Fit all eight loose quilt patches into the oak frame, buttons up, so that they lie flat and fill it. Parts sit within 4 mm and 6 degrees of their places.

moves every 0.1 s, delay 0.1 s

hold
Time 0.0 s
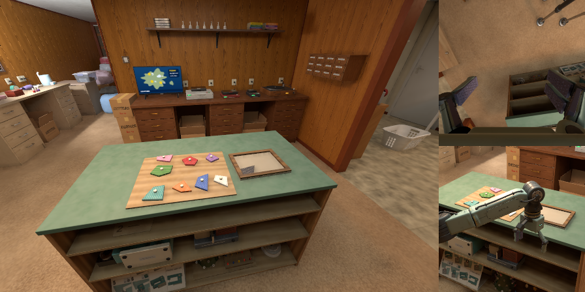C530 R632582292500600500400500503120e581548222 E501530

Re502505500
Re506513502
Re508519503
hold
hold
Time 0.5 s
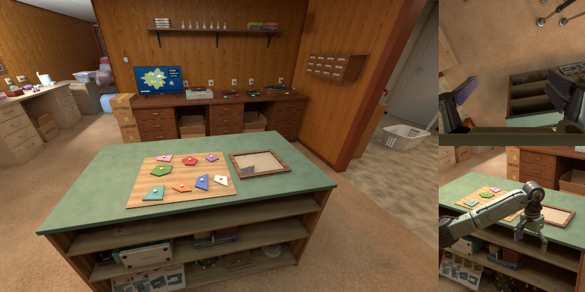C530 R632582292500600500400500503119e584554223 E501530

hold
B502500501
B509498503
B519495507
B530492511
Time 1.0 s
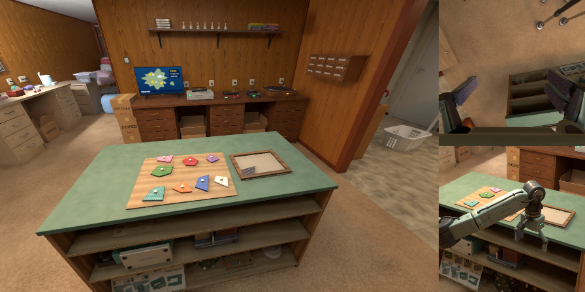C529 R632582292500600500400500503119e584554224 E501530

B540489514
B550487517
B558485520
B563485522
B566484524
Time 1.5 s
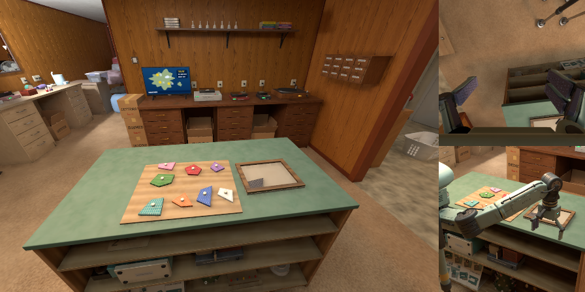C530 R632582292500600500400500503119e583554223 E501530

B568483524
B569483525
B568483524
B565484523
B558485521
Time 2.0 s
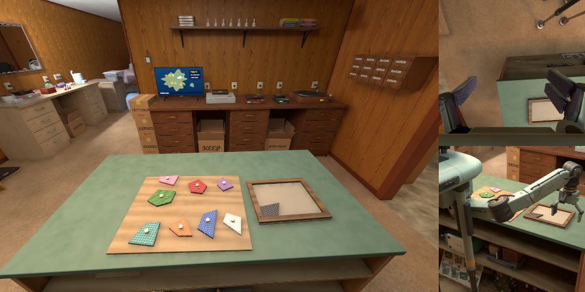C530 R632582292500600500400500503119e584554223 E501530

B551487518
B541490515
B532492511
B522494508
B511497504
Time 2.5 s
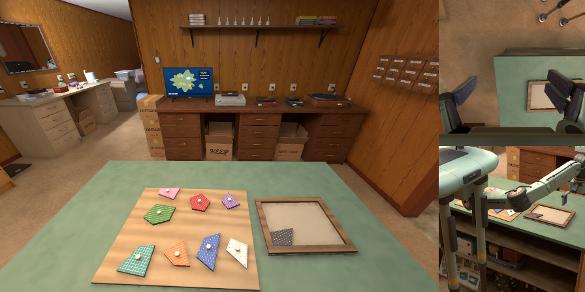C530 R632582292500600500400500503119e584553223 E501530

hold
hold
hold
hold
hold
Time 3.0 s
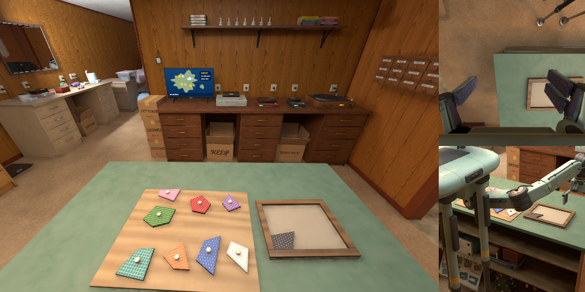C530 R632582292500600500400500503119e584554223 E501530

hold
hold
E496512
E489537
E481565
E477581
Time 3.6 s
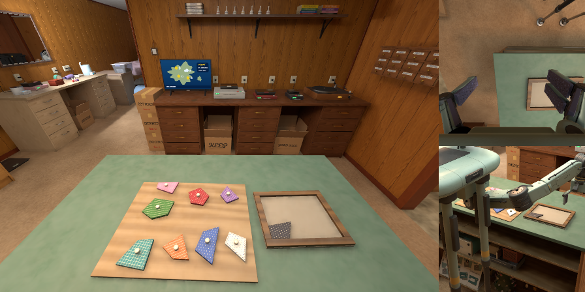C536 R630580297500600500400500500119e584551227 E499537

E479572
hold
hold
hold
hold
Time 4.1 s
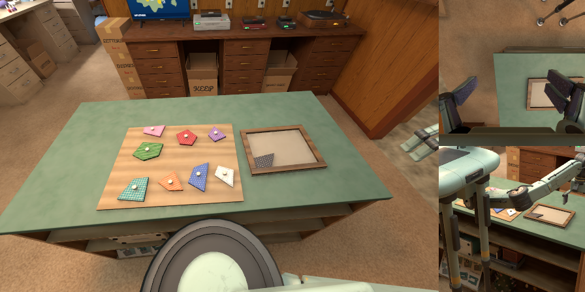C550 R625575309500600500400500492119e584547236 E495551

hold
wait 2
R492502501500501500460e497494495
R483505502500502500460e494489490
R467508503500503500460e494492485
R456512505500505500460e496498483
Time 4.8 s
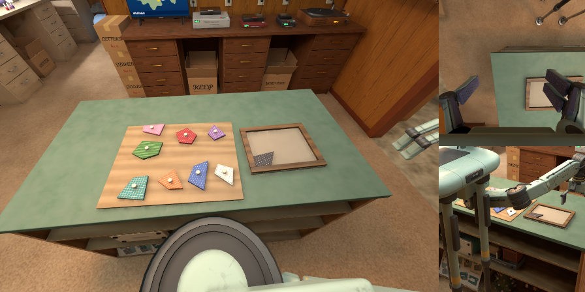C550 R618577310500600500400500495109e582544232 E495551

R445515507500506500460e497501484
R440516507500506501460e497500487
R438516507500506501460e497499490
R437516507500506501460e498499494
R439516507500507501460e501503500
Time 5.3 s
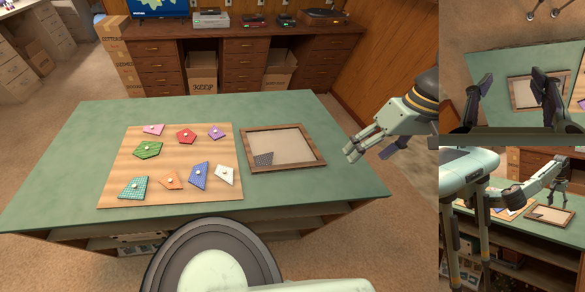C550 R588585314501600500400501506064e580543226 E495551

R439517507500507502466
R439516508501506501500
R437516508500506501500e501494513
R438516508500506501500e501491518
R438517507500507501500e504496525
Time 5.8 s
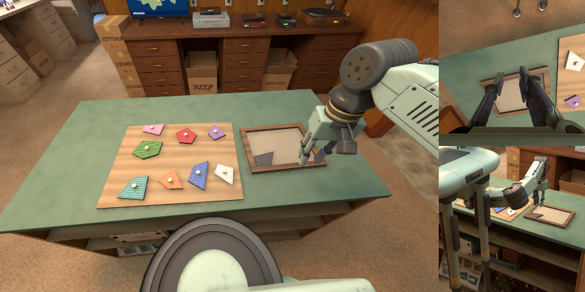C550 R557593318501600500401501517030e581541232 E495551

R438517507500507501500e510510534
R438516508500507501500e509509541
R438517509500506501500e506506547
R439516508501506501500e502506552
R439516507501506501500e499508558
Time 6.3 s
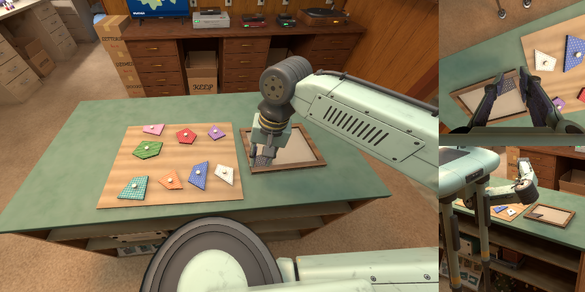C550 R526602322501600500404501529030e584544254 E495551

R438516507500506501500e495509564
R438516508500507501500e486503567
R438517508500507501500e481509570
R442515507501506501500e476507565
R449513506500505501500e474502554
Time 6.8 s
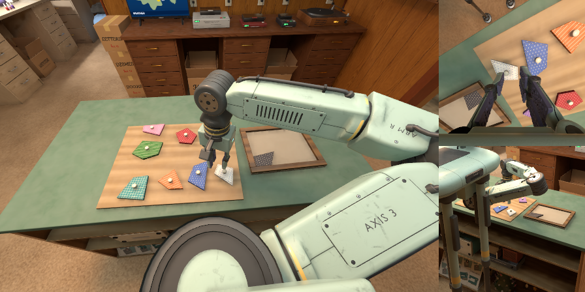C550 R495611326501600500408501540030e576546288 E495551

R462509505501504501500e477496537
R475506504e484497523
R489503502500501501500e494499509
R496501501
hold
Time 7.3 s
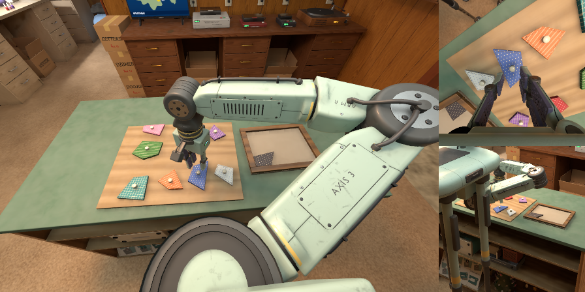C550 R484614327501600499410501543030e569545299 E495551

hold
R500509500
R500518499
R500523498
R500521499
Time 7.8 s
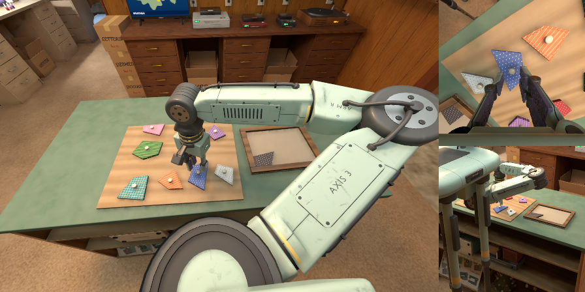C550 R483619327500600499410501543030e569548301 E495551

R500516500
R500511500
hold
hold
hold
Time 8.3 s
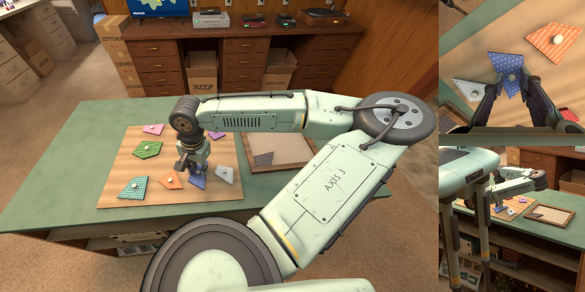C550 R483624327500600500410500543030e569550302 E495551

R500500500501500500482
hold
R500500500500500500500
hold
hold
R500500500500500500497
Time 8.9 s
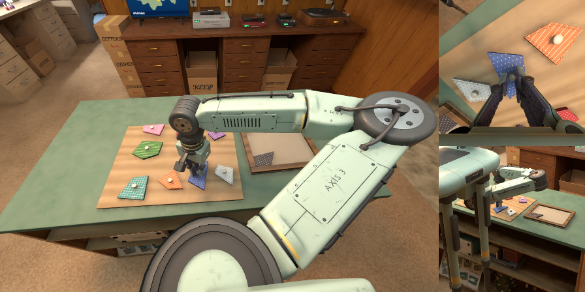C550 R483624327500600500410500543013e569550302 E495551

hold
R500500500500500500496
R500497500500500500509
R500491500500500500490
R500484500
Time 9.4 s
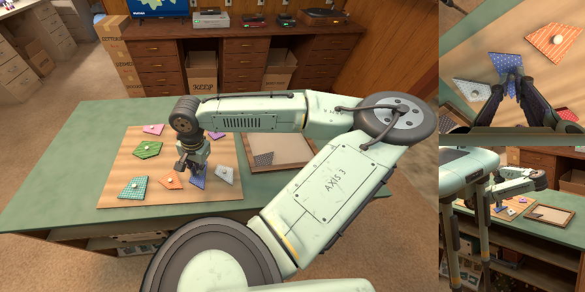C550 R483624327500600500410500543012e569549301 E495551

R500479500e499489495
R500482500e499489495
R500491500500500500510
hold
hold
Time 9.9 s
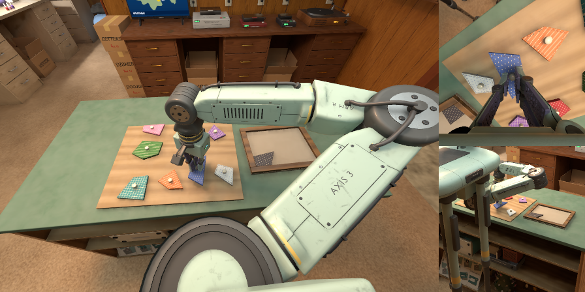C550 R483616327500600500410500543013e569546300 E495551

R500500500500500500496
hold
hold
hold
hold
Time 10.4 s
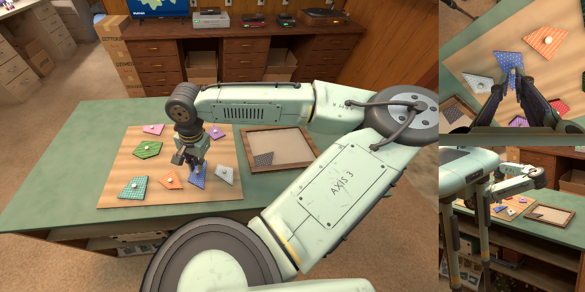C550 R483616327500600500410500543012e569546300 E495551

R500500500500500500519
hold
hold
hold
hold
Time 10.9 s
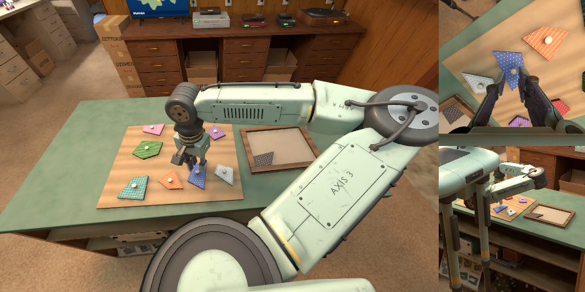C550 R483616327500600500410500543031e569546300 E495551

hold
R500501500
R499506501
R497513501
R497516500
R498516500
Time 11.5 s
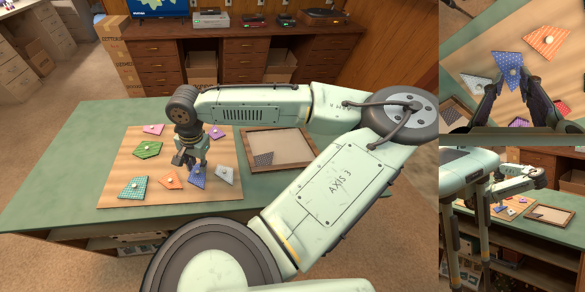C550 R483620327500600500410500543031e568548302 E495551

R499512500
R500508500
R500504500
hold
hold
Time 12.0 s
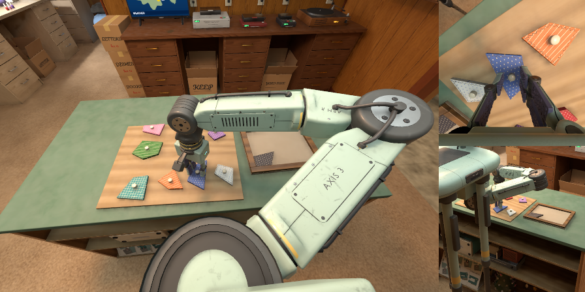C550 R482625327500600500410500543031e568550303 E495551

R500500500500500500481
hold
hold
hold
hold
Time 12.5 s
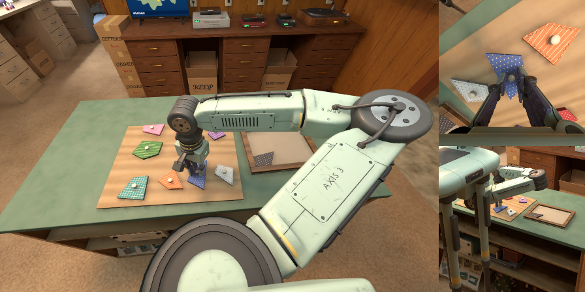C550 R482625327500600500410500543013e568550303 E495551

hold
R500499500
R500493500
R500487500
R500482500
R500480500e499489495
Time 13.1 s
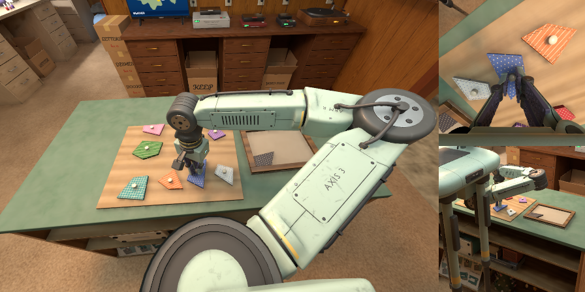C550 R482621327500600500410500543012e569548302 E495551

R500486500
hold
hold
hold
R508495502500504500500
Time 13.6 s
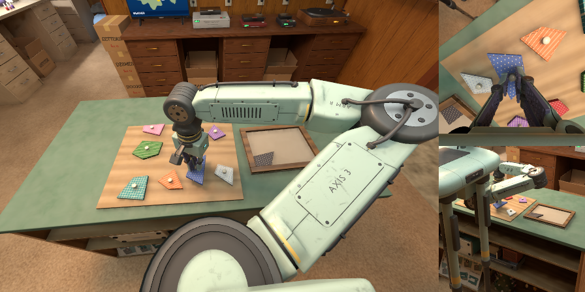C550 R482617327500600500410500543012e568546301 E495551

R518490504500509500500
R534489507500517500500
R547493509500523500500
R558496512500528500500e525500450
R561498513500530500500e520498450
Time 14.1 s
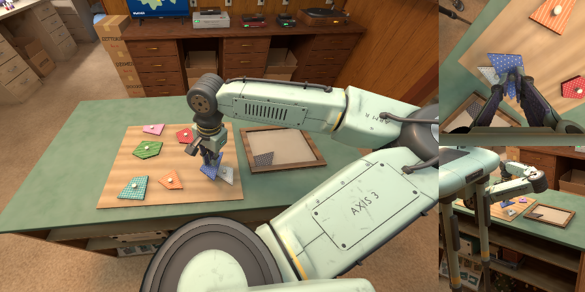C550 R501613331500600500428500569012e578546283 E495551

R564499514500532500500e516499452
R565500514500532499500e512500458
R565500514500532499500e508500464
R563500513500531499500e505499471
R565501514500532500497e503499475
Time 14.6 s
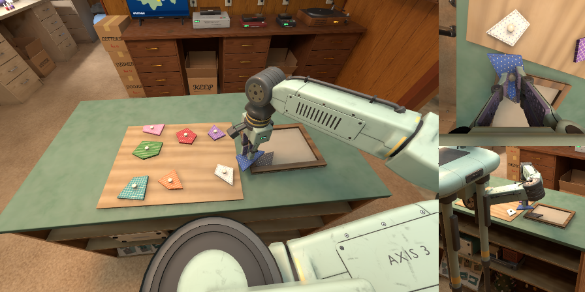C550 R534612338500600500476500597012e584546262 E495551

R563501514500532500500
R560503513500530499500
R553503511500526499496
R539504509500519499490e500499497
R525506506500512499500e500499499
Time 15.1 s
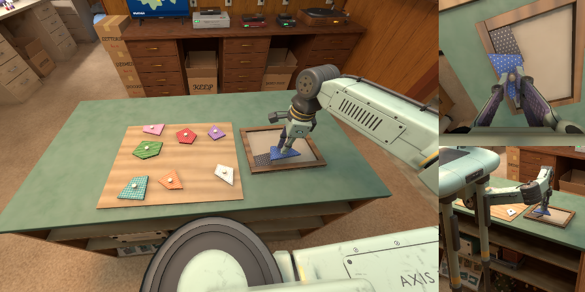C550 R562614343499600499524501597011e585547256 E495551

R511508504500506499510
R503510501
R499508500
R499504500501500499497
hold
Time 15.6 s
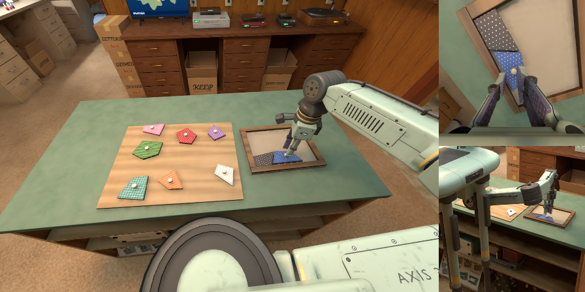C550 R565618344500600500529500596021e585548256 E495551

R500499500500500500500
hold
hold
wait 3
R499492502500495500519
R499486504500491500500
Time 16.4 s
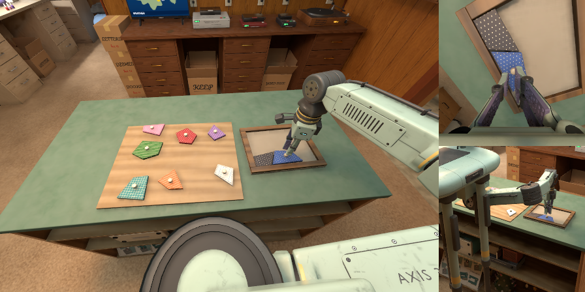C550 R565617344500600500529500596011e585548256 E495551

R499488503500493500500
hold
hold
hold
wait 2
R500509500
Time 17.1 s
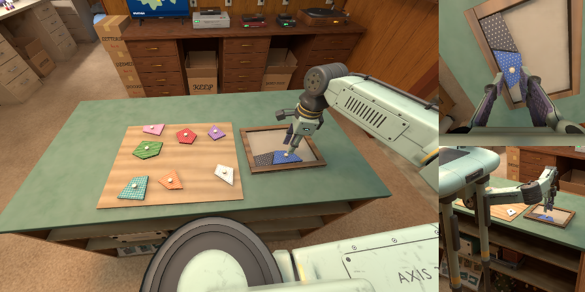C550 R565613345500600500521500598030e585548257 E495551

R501519501
R501525501
R501522501e502508502
R500517500
R500510500
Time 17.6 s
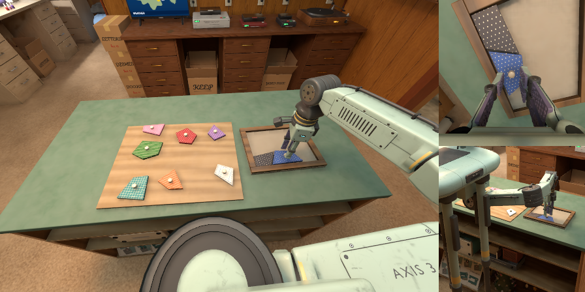C550 R565623345500600499521501598030e586552258 E495551

R500506499
hold
hold
R500499501500500500481
hold
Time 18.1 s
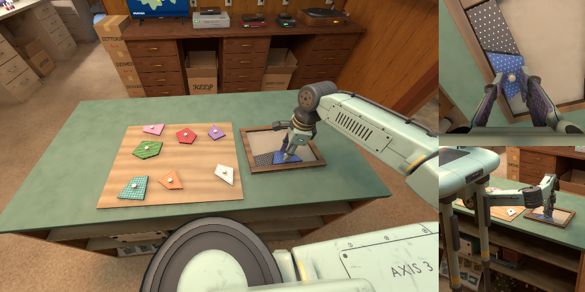C550 R565625345500600500521500598030e587553258 E495551

hold
hold
hold
hold
R500499500
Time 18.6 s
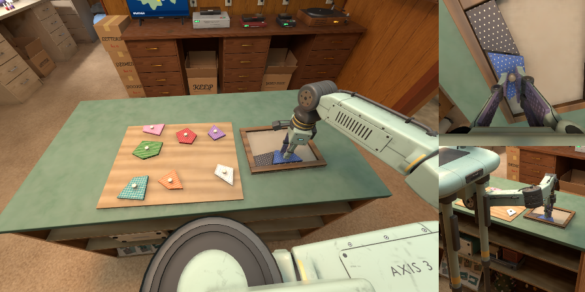C550 R565625345500600500521500598012e586553258 E495551

R500494500
R500488500
R500481499
R500480499
R500486500
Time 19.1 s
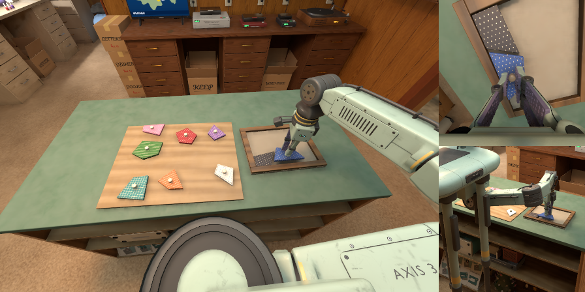C550 R565618345500600500521500598012e586550257 E495551

hold
hold
hold
R501495499
R501493497
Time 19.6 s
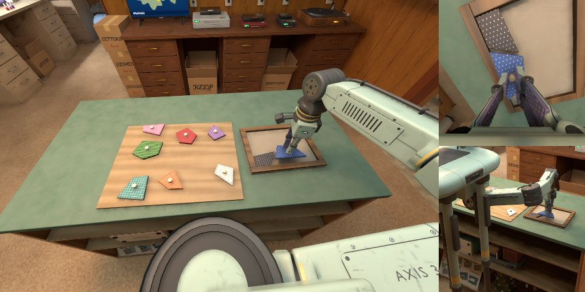C550 R565616345500600500521500598012e586549257 E495551

R501498498e499496497
R501507499e500499499
R501508500
hold
hold
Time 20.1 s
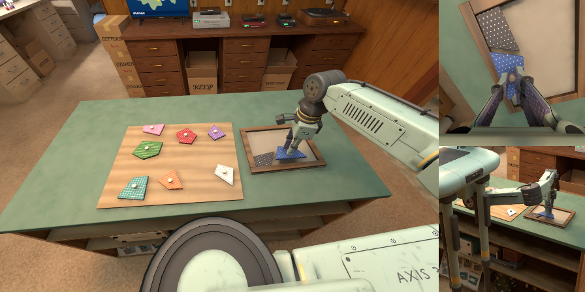C550 R566617344500600500521500598012e586549257 E495551

hold
R500506500
R499512499
R499514499
R500511500
R500508500
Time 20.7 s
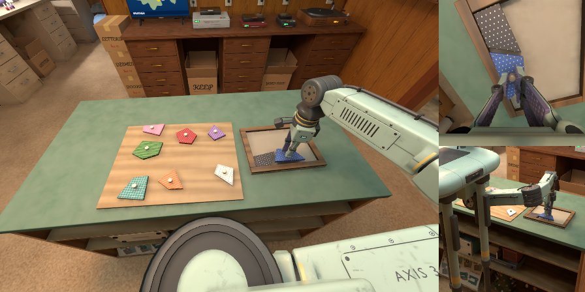C550 R565622344500600500521501598012e586552257 E495551

R500507500
R499506499
R498505498
R498502498
hold
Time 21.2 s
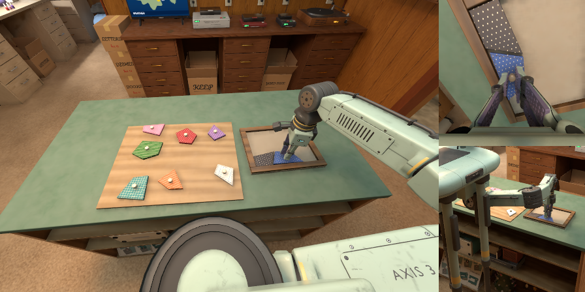C550 R565625344500600500521500598012e587553257 E495551

hold
hold
R500500500500500500514
hold
hold
hold
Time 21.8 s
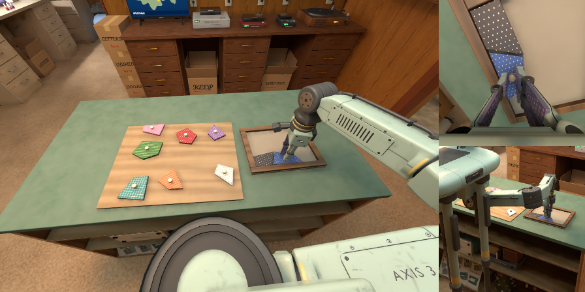C550 R565625344500600500521500598020e587553257 E495551

hold
hold
R500496500
R500489500
R496481499500499500504
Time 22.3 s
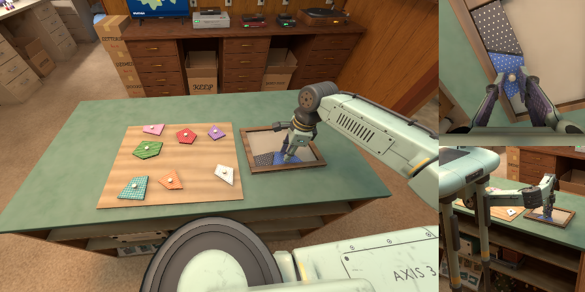C550 R565623344500600500521500598026e586552256 E495551

R488477497500497500500e496485498
R475478494500494500500
R460482491500490500500
R448488488500486500500
R441493487500484500500e501509515
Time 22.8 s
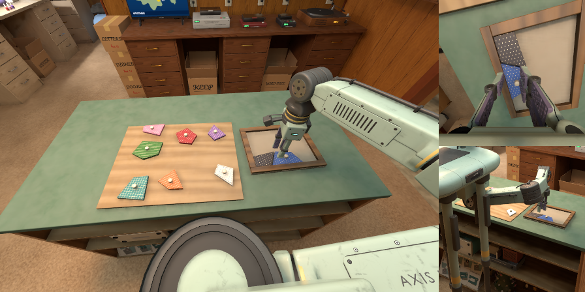C550 R549613340500600500508500600030e585546257 E495551

R438496486500484500500
R437499486499484501500
R437500486499484501500
R436501486499483501500e490494537
R436500486500483501500e485491541
